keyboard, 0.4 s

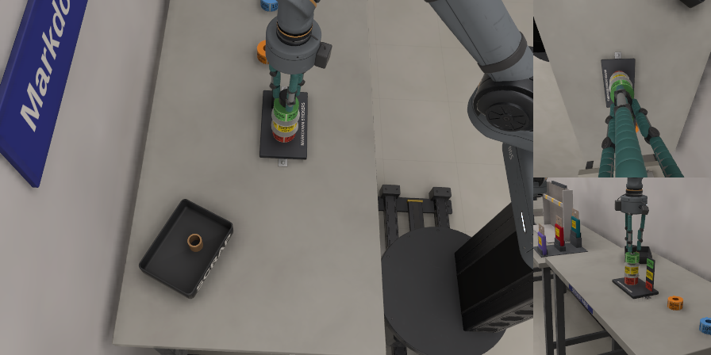R 59 917 640, 0 100 0, -78 0 -62, 34. Camera 1902, 1 90 44, 100 -2 0

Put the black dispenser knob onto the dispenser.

> f2 e1 x8
